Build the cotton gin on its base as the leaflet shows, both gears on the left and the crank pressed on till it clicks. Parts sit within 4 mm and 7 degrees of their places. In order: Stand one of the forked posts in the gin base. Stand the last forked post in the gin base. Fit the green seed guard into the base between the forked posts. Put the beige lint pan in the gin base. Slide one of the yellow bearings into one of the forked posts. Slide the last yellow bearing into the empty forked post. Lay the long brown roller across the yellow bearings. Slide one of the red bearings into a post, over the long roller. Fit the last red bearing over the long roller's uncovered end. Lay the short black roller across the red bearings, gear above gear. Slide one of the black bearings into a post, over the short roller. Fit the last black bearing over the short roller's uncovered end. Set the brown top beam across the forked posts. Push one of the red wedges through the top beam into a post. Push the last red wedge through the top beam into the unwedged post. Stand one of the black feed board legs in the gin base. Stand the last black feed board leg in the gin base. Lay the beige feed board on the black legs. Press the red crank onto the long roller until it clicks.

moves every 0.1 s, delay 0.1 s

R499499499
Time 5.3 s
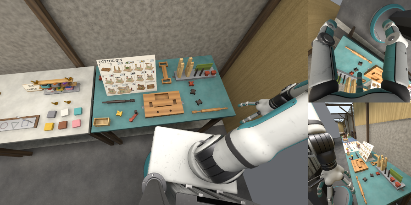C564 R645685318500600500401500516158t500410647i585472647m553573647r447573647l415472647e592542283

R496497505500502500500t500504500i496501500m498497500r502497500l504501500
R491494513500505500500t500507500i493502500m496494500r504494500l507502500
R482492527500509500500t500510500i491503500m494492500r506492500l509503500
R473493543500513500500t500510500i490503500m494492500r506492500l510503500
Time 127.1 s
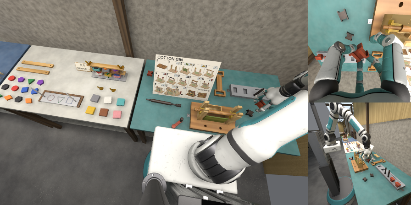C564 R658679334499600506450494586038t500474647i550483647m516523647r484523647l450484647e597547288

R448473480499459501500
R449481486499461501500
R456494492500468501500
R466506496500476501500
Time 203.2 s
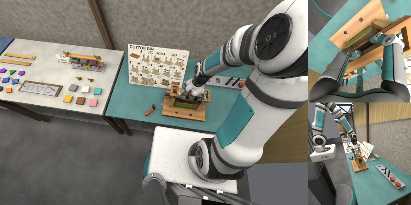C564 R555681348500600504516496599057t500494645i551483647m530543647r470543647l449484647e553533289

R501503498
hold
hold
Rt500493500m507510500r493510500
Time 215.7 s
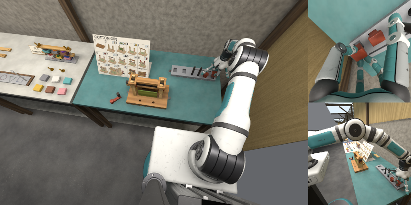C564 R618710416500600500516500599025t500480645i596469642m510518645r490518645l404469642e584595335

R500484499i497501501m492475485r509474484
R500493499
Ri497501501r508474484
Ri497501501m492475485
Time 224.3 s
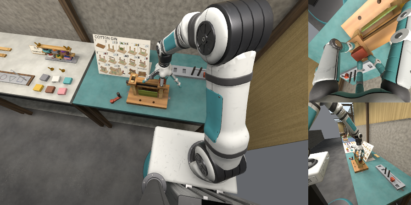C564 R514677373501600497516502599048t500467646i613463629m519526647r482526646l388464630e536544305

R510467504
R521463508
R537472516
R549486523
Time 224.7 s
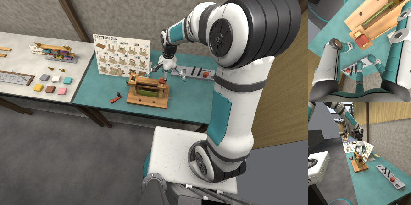C564 R520664377501600498516502599048t500467646i613463629m519526647r482526646l388464629e540539300

R554499526500500500500
R554508526501500500500
R553513525
R553516525
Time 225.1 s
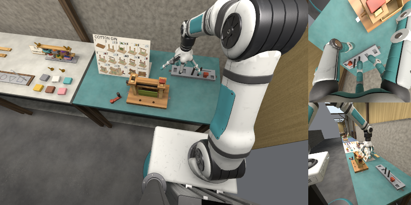C564 R544664388500600498516502599048t500467646i613463629m519526647r482526646l388464629e547542305

R552519525
R551521524
R550523523
R550525523502500499500
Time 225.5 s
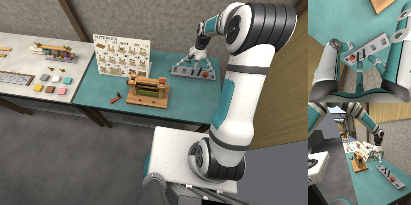C564 R564672398500600498516502599048t500467646i613463629m519526647r482526646l388464629e557551316

R549527523
R548528523
R547530522501500500500
R544532521
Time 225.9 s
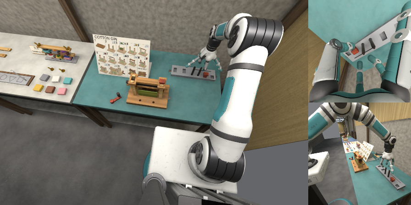C564 R585684409500600499516501599048t500467646i613463629m519526647r482526646l388464629e567565327

R537532517
R528529513
R517521508502500499500
R507513503
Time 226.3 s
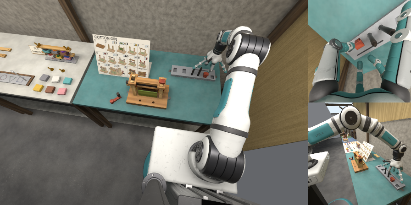C564 R603700417500600499516501599048t500467646i613463629m519526647r482526646l388464629e576583334

R502505500
R500502500
R500500500500500500500
hold
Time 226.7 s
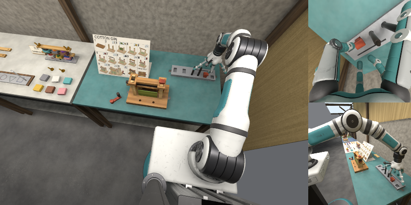C564 R604703418501600500516500599048t500467646i613463629m519526647r482526646l388464629e577586335

hold
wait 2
R499499499
hold
hold
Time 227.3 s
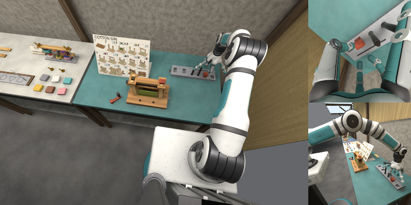C564 R604703418501600500516500599048t500467646i613463629m519526647r482526646l388464629e577586335

hold
R500508499
R500519499
R500527499
R500528498
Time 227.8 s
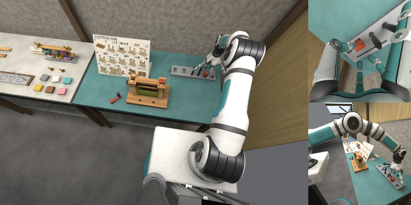C564 R604707418501600500516500599048t500467646i613463629m519526647r482526646l388464629e577589336

R500521498
R501512499
R501505499
hold
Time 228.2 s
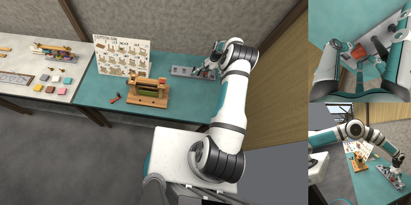C564 R604717418501600500516500599048t500467646i613463629m519526647r482526646l388464629e577596338

hold
Rt500501500m499498500r500499500
Rt500504500m497496500r502496500
Rt500508500m495493500r504493500
Rt500510500m494491500r506491500
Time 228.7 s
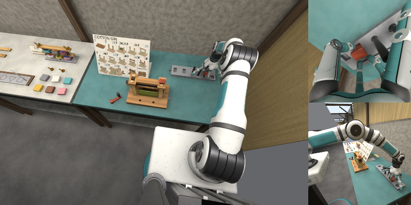C564 R604717418501600500516500599044t500470646i613463629m517524647r482524646l388464629e578596338

Rt500511500m493490500r507490500
Rt500511500m494491500r507491500
Rt500505497m497495497r503496497
Rt500517489i497501502m491487490r508487490l503501503
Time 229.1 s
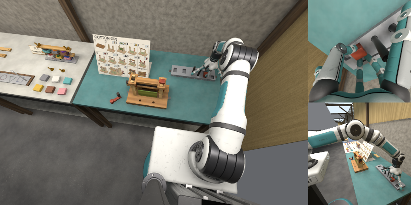C564 R604717418501600500516500599028t500477649i613463629m512518649r488518649l388464629e578596338

Rt500527479i494502505m486479481r513479482l506502505
R500499499t500530478i494502505m485477482r514478483
Rt500531479i494502505m488477484l506502505
Ri494502505m490477485r511478485l506502505
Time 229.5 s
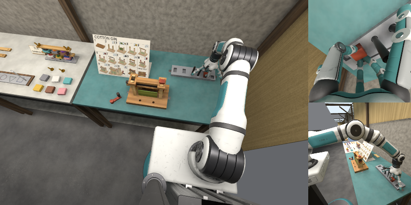C564 R604717418501600500516500599023t500478645i607465634m508517645r491516645l393465634e578596338

Ri494502505m491476485l506502504
Ri494502504r510477486l506502504
Ri494502504m492476485r509477486l506502504
R500497499i495502503l507502504
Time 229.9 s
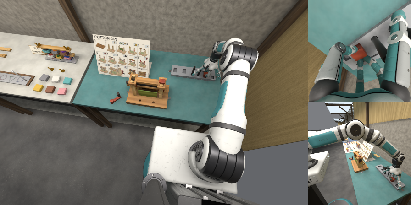C564 R604717418501600500516500599023t500478646i600468640m508517645r491517645l400468639e578596338

R500491499i494502503l507502504
R500482499m492475484r508476485l507502504
R500473499i495501503l506502503
R500469499i495501502m493475484r507476485
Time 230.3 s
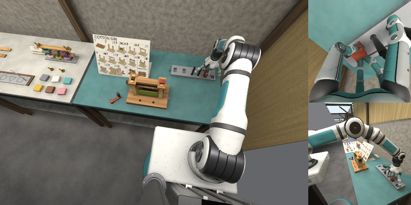C564 R604712418501600500516500599023t500478646i594470643m509516645r491516645l408470643e577593337

R500474499
R500484498t500530479m494475485
R501493499
R501497499m495474485r506476486
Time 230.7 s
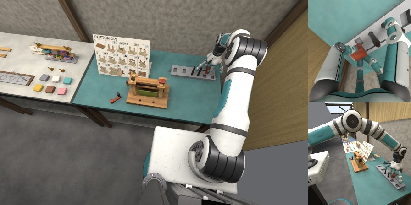C564 R604703418501600500516500599023t500478646i589471645m509516645r491516645l411471645e577586335

R500499499
hold
R500497499
R499488499m496475486r504476487
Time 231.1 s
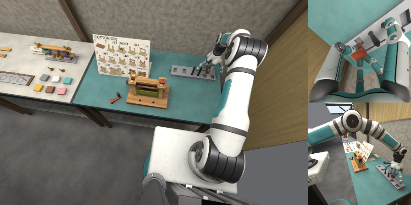C564 R604702418501600500516500599023t500478646i589471645m509516645r491516645l411471645e577586335

R496477498
R485463494
R474453491
R462454488t500531478m497474486r503475486
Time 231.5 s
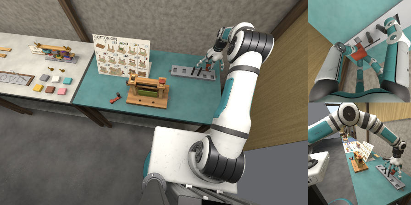C564 R599690417501600500516500599023t500478646i589471645m509516645r490516645l411471645e574579332

R453461486
R448469485
R446474485m498474486r502475487
R444479484
